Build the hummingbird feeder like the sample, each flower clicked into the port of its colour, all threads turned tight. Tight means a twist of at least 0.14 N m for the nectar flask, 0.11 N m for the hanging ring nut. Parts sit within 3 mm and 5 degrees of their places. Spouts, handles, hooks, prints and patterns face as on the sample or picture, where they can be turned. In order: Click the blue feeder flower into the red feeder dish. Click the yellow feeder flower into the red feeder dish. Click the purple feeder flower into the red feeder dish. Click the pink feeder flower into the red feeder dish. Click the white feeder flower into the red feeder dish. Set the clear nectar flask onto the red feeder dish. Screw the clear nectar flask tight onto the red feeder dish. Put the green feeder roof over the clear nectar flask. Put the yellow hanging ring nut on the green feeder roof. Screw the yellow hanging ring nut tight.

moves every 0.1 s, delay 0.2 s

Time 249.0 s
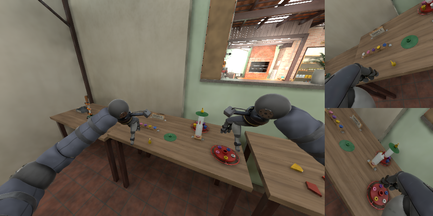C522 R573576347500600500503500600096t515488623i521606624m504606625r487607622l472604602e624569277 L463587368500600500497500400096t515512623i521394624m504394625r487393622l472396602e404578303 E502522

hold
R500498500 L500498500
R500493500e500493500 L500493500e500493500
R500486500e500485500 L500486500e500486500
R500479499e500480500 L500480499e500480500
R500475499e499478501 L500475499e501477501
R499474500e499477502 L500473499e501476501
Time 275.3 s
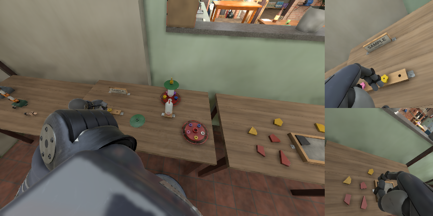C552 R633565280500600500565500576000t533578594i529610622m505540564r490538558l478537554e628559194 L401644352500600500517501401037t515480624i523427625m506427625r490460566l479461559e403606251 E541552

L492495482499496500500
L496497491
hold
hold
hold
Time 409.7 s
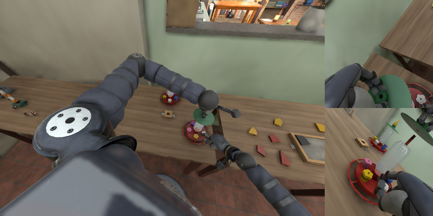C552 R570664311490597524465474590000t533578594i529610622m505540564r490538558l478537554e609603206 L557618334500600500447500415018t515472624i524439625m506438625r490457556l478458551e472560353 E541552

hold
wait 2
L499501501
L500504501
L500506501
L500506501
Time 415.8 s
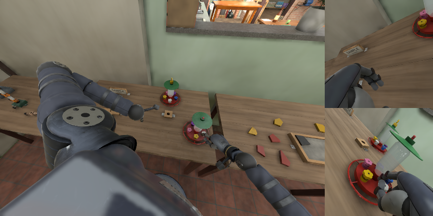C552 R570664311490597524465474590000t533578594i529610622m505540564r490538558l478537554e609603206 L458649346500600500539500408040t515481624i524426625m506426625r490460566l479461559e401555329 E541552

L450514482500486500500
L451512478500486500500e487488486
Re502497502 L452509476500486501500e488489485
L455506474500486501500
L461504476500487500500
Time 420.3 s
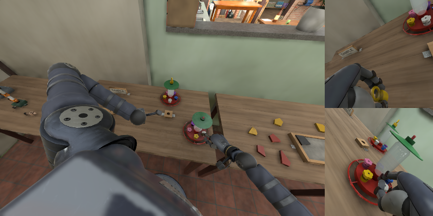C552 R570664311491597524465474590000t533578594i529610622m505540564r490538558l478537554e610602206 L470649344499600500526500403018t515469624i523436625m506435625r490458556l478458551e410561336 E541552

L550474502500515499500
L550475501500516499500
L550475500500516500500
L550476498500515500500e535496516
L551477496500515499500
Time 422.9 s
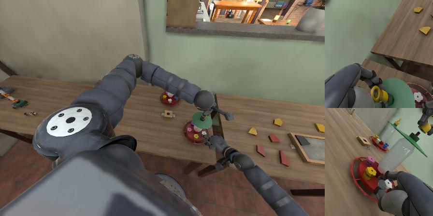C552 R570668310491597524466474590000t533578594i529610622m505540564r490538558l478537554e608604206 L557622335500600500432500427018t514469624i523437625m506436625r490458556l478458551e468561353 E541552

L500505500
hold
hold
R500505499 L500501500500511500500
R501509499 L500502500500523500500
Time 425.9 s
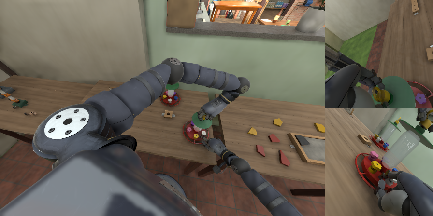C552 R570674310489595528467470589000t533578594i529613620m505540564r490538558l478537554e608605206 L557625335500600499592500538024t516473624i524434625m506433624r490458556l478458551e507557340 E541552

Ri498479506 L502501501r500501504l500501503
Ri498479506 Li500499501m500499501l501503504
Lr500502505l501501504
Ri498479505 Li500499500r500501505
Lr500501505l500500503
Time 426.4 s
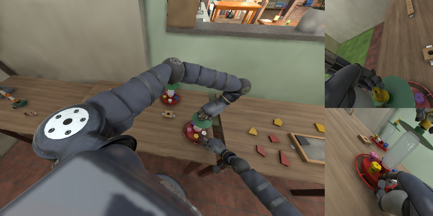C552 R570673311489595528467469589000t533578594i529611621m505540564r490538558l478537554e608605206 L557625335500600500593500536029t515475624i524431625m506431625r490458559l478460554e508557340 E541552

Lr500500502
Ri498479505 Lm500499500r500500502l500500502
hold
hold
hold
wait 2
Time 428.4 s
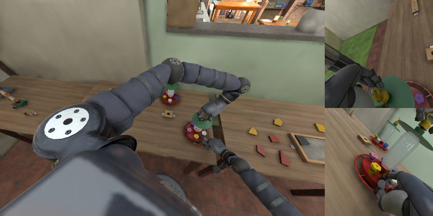C552 R570673311489595529467469589000t533578594i528609621m505540564r490538558l478537554e608605206 L557624335500600500587500549030t515476624i524431625m506430625r490460566l479461560e506558341 E541552

L499501501500446500500e464506519
L500500501499446500500
Ri499481505 L500500501499445499500e452499520
Ri499482505 L500501501500445499500
L500500501500445500500
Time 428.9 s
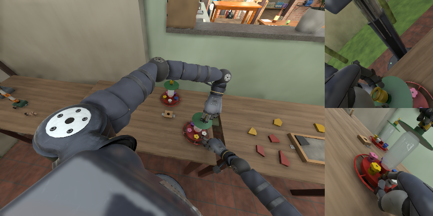C552 R570674311489595529467469589000t533578594i528609622m505540564r490538558l478537554e608606206 L557625335500600500513500599030t515476624i524431625m506430625r490460566l479461560e487561350 E541552

L501500500499447499500e453494509
L501501500500452499500
L501501500500456499500e472479504
Ri498482504 L500501500500462499500
Re498503502 L501500500500469499500e490476501
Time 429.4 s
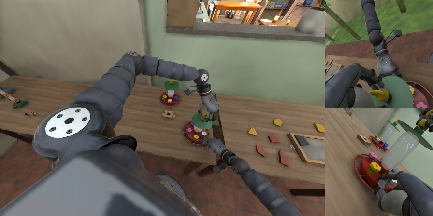C552 R570674310489595529467469589000t533578594i529609622m505540564r490538558l478537554e608605206 L557626335499600501426499567030t515476624i524430625m506430625r490460566l479461560e465556354 E541552

Ri498483504 L501501500499473500500
L501500501499474500500e502475499
L501500501500474500500
L501501500500474500500
L501501500499474500500
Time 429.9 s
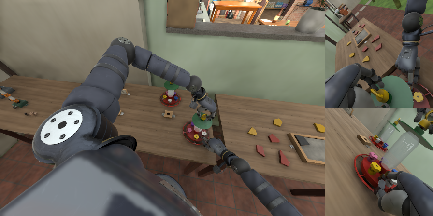C552 R570674311489595529467469589000t533578594i529609622m505540564r490538558l478537554e608605206 L557625335500600500403500523030t515476624i524430625m506430625r490460566l479461560e462545354 E541552

Ri498483504 L501501502499473500500e499510501
L501501502500470501500
Ri498484504 L502500501500461500500
Ri499484504 L503501501500451500500e526517498
L503501501500446500500
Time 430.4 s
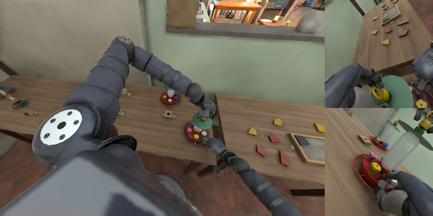C552 R570674310489595529467469589000t533578594i528609621m505540564r490538558l478537554e608605206 L557625335499600500404499473030t515476624i524430625m506430625r490460566l479461560e463547354 E541552

L503501501501445500500
Ri499484504 L502501502500445501500e547513489
L501501501500448501500t500495500i500504500m500505500
Ri498484505 L500501501500458501500
L500501500500470501500t500495500i500504500m500505500
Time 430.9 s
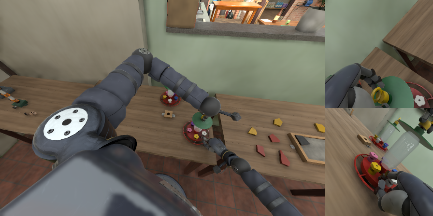C552 R570673310489595529467469589000t533578594i529609621m505540564r490538558l478537554e608605206 L557625335501600500467500406030t515476624i524430625m506430625r490460566l479461560e482555352 E541552

L500501501500484501500t500501500i500504500m500505500
L501501502500497501500t500501500i500504500m500505500
L501502501500512501500i500505500m500506500e495493503
L501502501499525500500i500505500m500500499
L500501501499539500500t501497499i500501500m500501499
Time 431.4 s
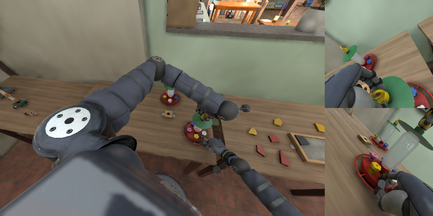C552 R570673310489595529467469589000t533578594i529610621m505540564r490538558l478537554e608605206 L557625335500600500510500401021t514474625i524437625m506438626r490460566l479461560e491559349 E541552

L500501500500549500500t501489498i499503499m500504498r500500498l500500499e461485513
L499501500500553500500t501484496i498506497m500508497r500500497l501500497
L499501500499554500500t501482495i498509497m500509497e454487509
L500501501499554500500t500484495r500500497l501499497
Ri498483504e497502503 L500500501499551500500r500500497e470482503
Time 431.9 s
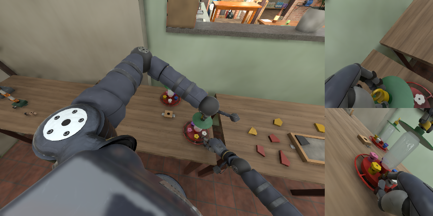C552 R570673310489595529467469589000t533578594i529610621m505540564r490538558l478537554e608605206 L557625335499600500435500424018t516471624i524437625m506439625r490460564l479461558e471552354 E541552

L500500501499542500500r500500497l500500498e485479500
L500500501499533499500m500509496r500500497l500500498e495476499
L500500500499528500500
L500501501500526500500r500499497l500499498
L500500502500525500500
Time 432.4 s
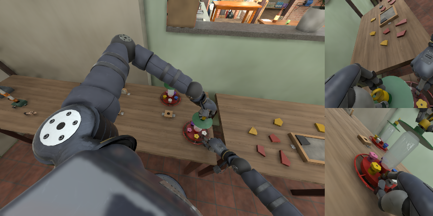C552 R570673310489595528467469589000t533578594i529610621m505540564r490538558l478537554e608605206 L557625335500600500400500493017t515471624i524438626m506439625r491460560l479460554e464541354 E541552

L501500502500524500500e499510501
L501500502500524500500r499499499l500499498e493528503
Ri498482505 L500500502500524500500e491535503
L500500502500528500500
L500500501500535500500i499509497r500499499
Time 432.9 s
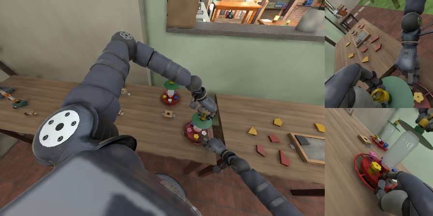C552 R570673310489595528466469589000t533578594i529610621m505540564r490538558l478537554e608605206 L557625335500600501406500533017t515471624i524438625m506439625r490459557l479459552e464544354 E541552

L500500501500542500500
L500500502500548501500e533515495
L501500502500552501500
Ri498481505 L501500502500554500500e550504489
L501500502500555500500
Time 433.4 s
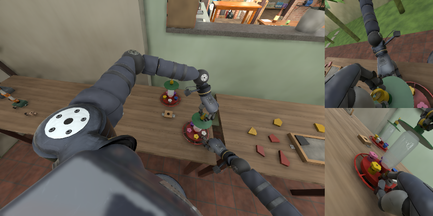C552 R570674310489595528467470589000t533578594i529611621m505540564r490538558l478537554e608605206 L557625335500600500448500585017t515471624i524438625m506439625r490458556l478458551e471558354 E541552

L501500502501555500500
L501500503501555500500t500488497i498507498m500507498e546497480
L501500503502555500500t500495499i499503499m500503499
Ri497480505 L502500502502553500500t500501500i500499500m500499500e533491482
L502500503502544501500t500502500i500498500m500498500
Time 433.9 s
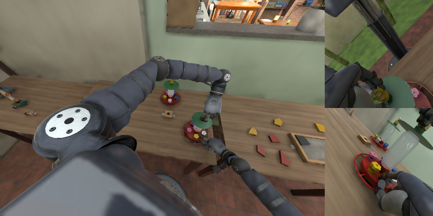C552 R570673310489595528467469589000t533578594i529611621m505540564r490538558l478537554e608605206 L557625335501600499544501590017t515471624i524438625m506439626r490458556l478458551e496559346 E541552

L501500503502533501500t500503500i500497500m500497500
L501501503501519500500t500504500i500497500m500496500
Lt500503500i500495499m500493499r500502503l501502502
Li500497500m500494499r500502506l500502505
Ri498480506 L501501501r500500505l500501504
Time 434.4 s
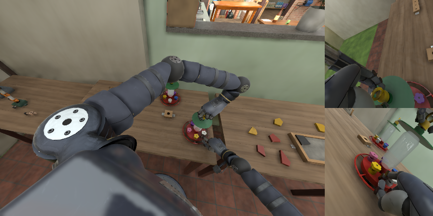C552 R570673311489595528467469589000t533578594i529611621m505540564r490538558l478537554e608605206 L557624335501600499592500540025t515475624i524434626m506435626r490458556l478458551e507556340 E541552

Li499500500m499500500r500500503l500499504
Ri498480505 Lm500501500r500500502l501500504
Lr500500502l501501503
Ri498481505 L501501502r500500502l500501502
Ri498480505 Lr500500502
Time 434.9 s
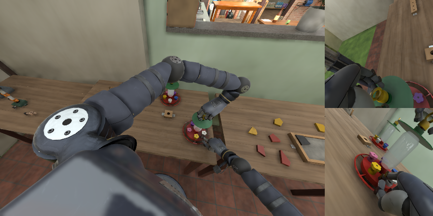C552 R570673311489595529467469589000t533578594i529610622m505540564r490538558l478537554e608605206 L557624335501600500592500540031t515476624i524431625m506430625r490459562l479460557e507556340 E541552

Lr500500502l500500501
hold
L501501501
hold
Ri499481504
L501501501
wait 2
L501501500500489500500e499498501
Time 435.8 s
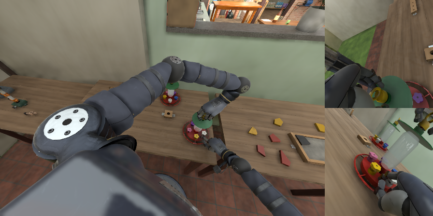C552 R570673311489595529467469589000t533578594i529609621m505540564r490538558l478537554e608605206 L557624336501600500592500540031t515476624i523431625m506430625r490459566l479461560e508556340 E541552

L501501500500476500500
L500501501500462500500
L499501501500452500500
Ri497482505 L500500501500447500500e465504519
L500500501499446500500
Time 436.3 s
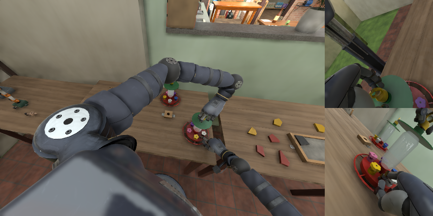C552 R570674311489595529467469589000t533578594i529609621m505540564r490538558l478537554e608605207 L557626335501600501567499574031t515476624i523431625m506430625r490459566l479461560e504558342 E541552

L500500501499446500500e452501519
L500500501500446499500
L500500501500445499500e448493515
L500500500499446499500
Ri498482504 L501500500499451499500
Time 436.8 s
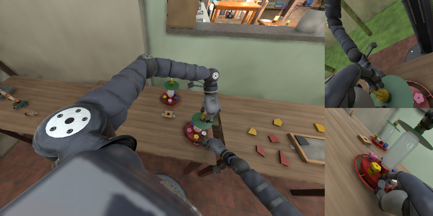C552 R570674310489595529467469589000t533578594i529610621m505540564r490538558l478537554e608605206 L557626335500600501474499597031t515476624i523431625m506430625r490459566l479461560e482560351 E541552

L501500500500456499500e473478504
L501501500500461500500
L501500500500468500500e494470500
Ri499483504 L501501500500473500500
L502500500500475500500e503478498
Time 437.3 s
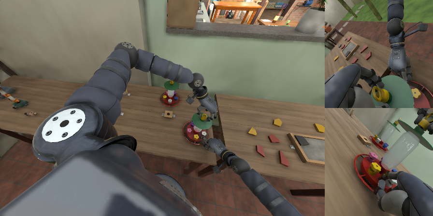C552 R570674311489595529467469589000t533578594i528609621m505540564r490538558l478537554e608605206 L557626335499600501411499545031t515476624i523431625m506430625r490459566l479461560e464551355 E541552

Ri499483505 L501500500499476500500e500491499
L500501500499475500500
L501501502500473500500
L502501502500472500500
L502501502500470500500
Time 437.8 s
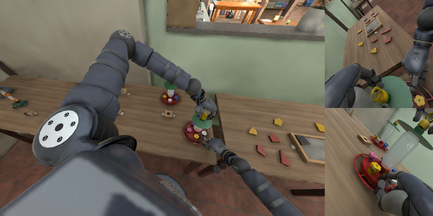C552 R570673310489595529467469589000t533578594i529610621m505540564r490538558l478537554e608605206 L557625334499600500400499501031t515476624i523431625m506430625r490459566l479461560e464541354 E541552

L502501501500461500500
L502500501500452500500
L502500501500447500500e535515496
L502501501500445500500
Ri498483504 L502501502501445500500e549513488
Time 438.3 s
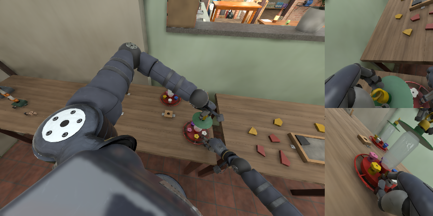C552 R570673310489595529467469589000t533578594i529610621m505540564r490538558l478537554e608605206 L557625335500600499431499428031t515476624i523431625m506430625r490459566l479461560e472552354 E541552

L501502501500447501500t500496500i500504500m500504500
L501501501500457501500t500495500i500505500
L501501501500469501500i500505500m500505500
L501501501500483501500t500496500i500505500m500505500e516503493
L500502501500496501500t500501500i500505500m500505500
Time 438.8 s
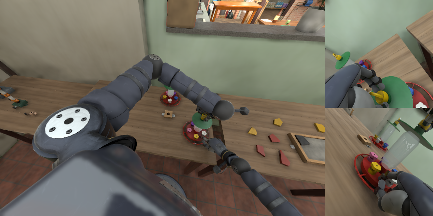C552 R570673310489595529467469589000t533578594i529610621m505540564r490538558l478537554e608605206 L558625335501600500508500400023t515473624i523435625m506434625r490459566l479461560e491560348 E541552

L500501501500510501500i500505500m499500500
L500501501500523501500t500498500i500501500m500501500
L500501501499538500500t500490498i500502499m500503499r500500499l500500499
L500501501499549500500t501485496i499505498m500506498r500500497l501500497e460483514
L500501501500553500500t500485496i499506498m500507497
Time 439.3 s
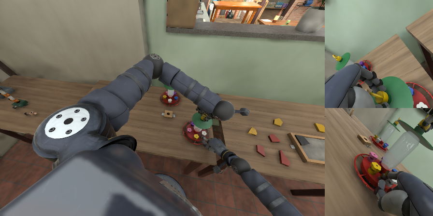C552 R570673310489595529467469589000t533578594i529610621m505540564r490538558l478537554e608605206 L558625335500600500490500401020t515473625i524439626m506436625r490459566l479461560e489558349 E541552

L500501501500554500500t500484496i499507498r500500497l501499497
L499501501499554500500t500483495i499508497m500508497r500500497e457486507
Ri499483505 L499501501499552500500l500500498
L500501502499543499500t500484495m499508497r500500497l500500498e481478501
L500500502499533499500l500500498
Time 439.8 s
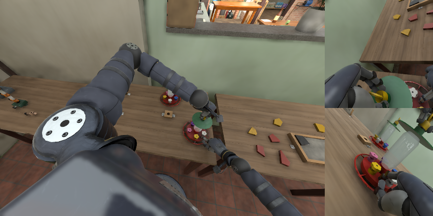C552 R570673310489595529467469589000t533578594i529610621m505540564r490538558l478537554e608605206 L557625334499600500408499461017t516470624i524439625m507437625r490459561l479460555e465549355 E541552

L500500502500528500500r500499497l500499498e502476498
L500501502500527500500
Ri498482505 L501500503499525500500
L502500504499523500500r499499498l500499498e499507501
L502500503500523500500e493526503
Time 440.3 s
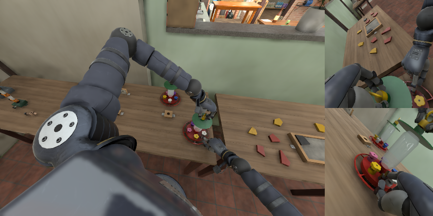C552 R570673310489595529467469589000t533578594i529610621m505540564r490538558l478537554e608605206 L557625334499600501401499511017t516470624i524439625m506437625r490459557l479459553e465539354 E541552

L501500503500523500500e493533503
Ri498482505 L501500503499526500500
Ri498482505 L501500503499533500500
L501500502499540500500
L501500502499547500500e531517496
